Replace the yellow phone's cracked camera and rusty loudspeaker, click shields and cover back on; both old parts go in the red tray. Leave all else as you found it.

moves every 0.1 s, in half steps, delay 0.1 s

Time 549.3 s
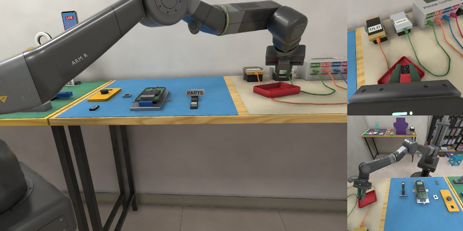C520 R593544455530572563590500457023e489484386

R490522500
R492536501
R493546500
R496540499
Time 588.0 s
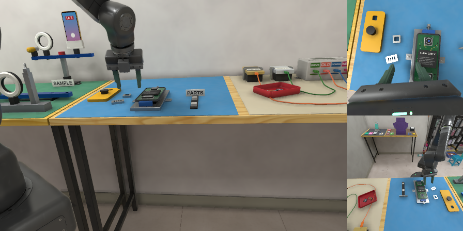C520 R456543445494590544600503507058e418423370

R457496518533486502500
R458498517533486502503
R462510515528488503500
R471522513523490502500
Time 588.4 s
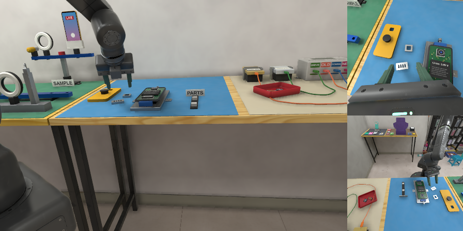C520 R447543448488578561599501517061e418423368

R481526509514494500500
R493522503
R498512499502498501500
R500504497
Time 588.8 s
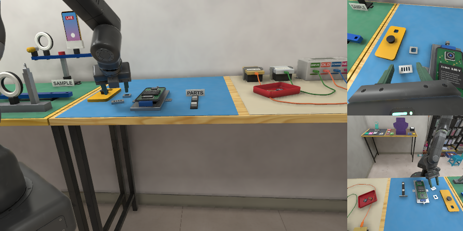C520 R443548451486571569598500521061e422425372

hold
hold
hold
R498508503
R497516508
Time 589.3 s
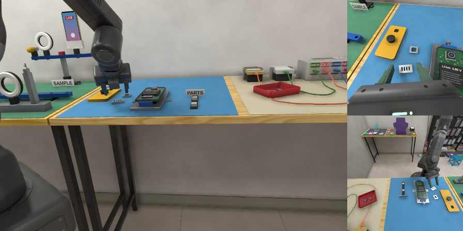C520 R443549451485571569598500522061e423425373

R497524510
R497528508
R498526503
R498520499
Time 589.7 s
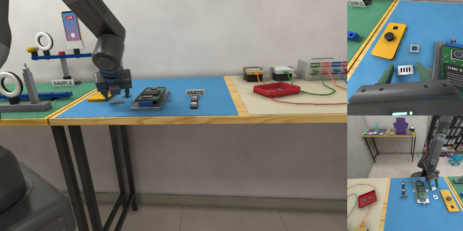C520 R443555453485571569598500522061e426428378

R500510497
hold
hold
R498498499500500500479
hold
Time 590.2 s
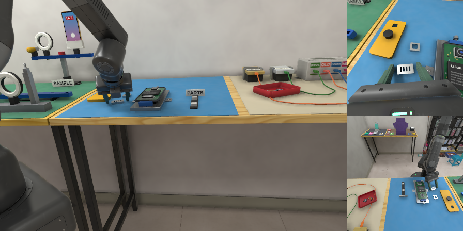C520 R443557453485571569598500522061e428429380

hold
hold
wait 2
R498500499500502500493
R498498499500502500504
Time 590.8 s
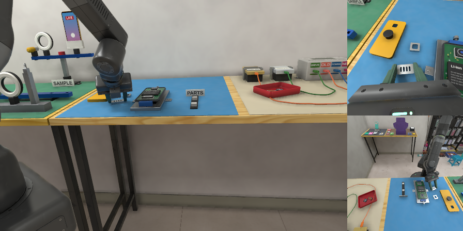C520 R443557453485571569598500522044e428429380

R500488497
R502474497
R508454496500502500500
R520438490500506500500
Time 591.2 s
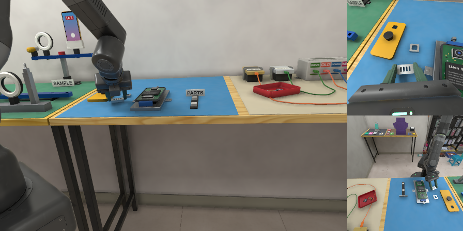C520 R443554452485571569598500521044e426428378

R546444474501516498500
R572460461501524498500
R589480455500528500500
R591494455500530500500
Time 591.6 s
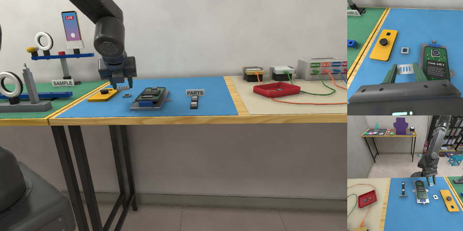C520 R450544449491571570599500512044e422423367

R582504458500528500500
R567510465498524499500
R540518479498514499500
R514522491
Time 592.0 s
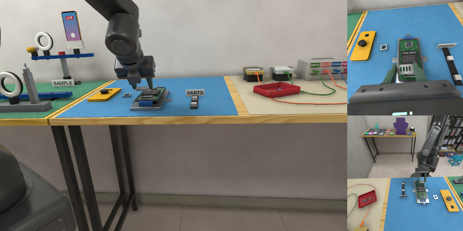C520 R471543438507571570599500489044e426423364

R502514497500502500500
hold
hold
hold
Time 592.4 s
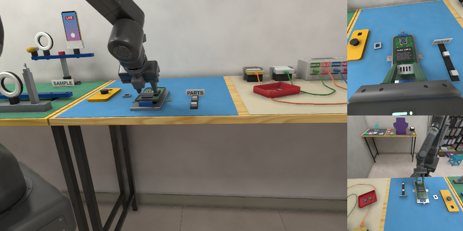C520 R473546437509571570599500487044e429424365

hold
R497500500
hold
hold
R498498499
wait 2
R498506499
R498514499
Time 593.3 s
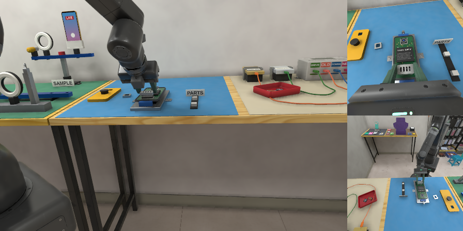C520 R473546437509571570599500487044e428424365

R498516499
R498514499
R498514499
R498516499
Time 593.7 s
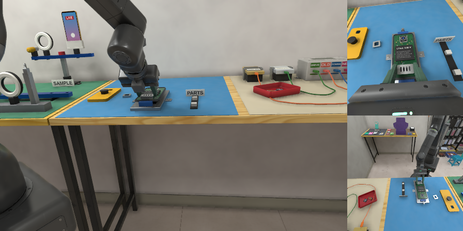C520 R473549437509571570599500487044e431425367

hold
hold
R498512499497500500507
R497510500497500500510
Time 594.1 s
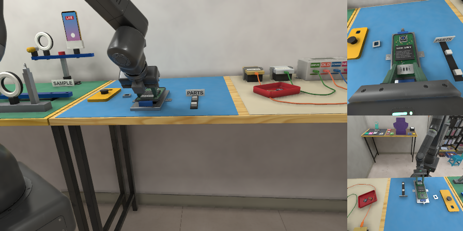C520 R473550437509570571599500487044e432426367

R497506500
R497504500500500500513
hold
R498500499
